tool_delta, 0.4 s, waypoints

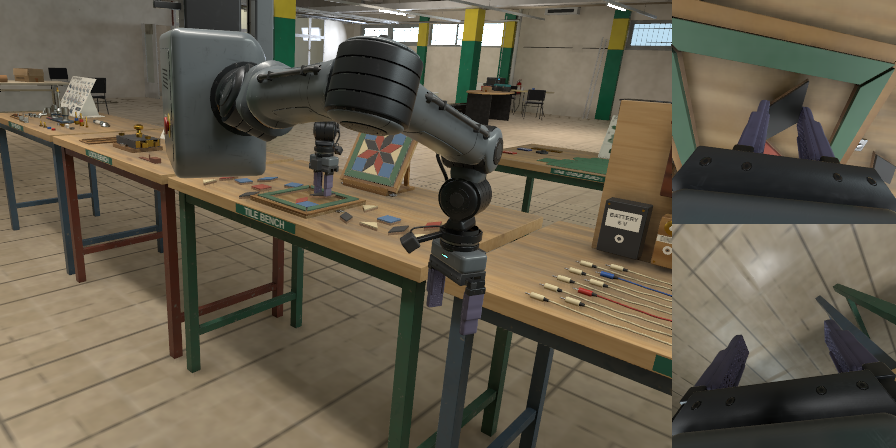R 217 405 810, 0 100 0, -36 0 93, 94. L -26 424 1723, 0 100 0, 72 0 -70, 36. Base. Camera 460, 1 30 95, 100 -5 0

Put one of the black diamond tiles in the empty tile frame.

R500500500500500500500 L501500507500500500464 B500500500
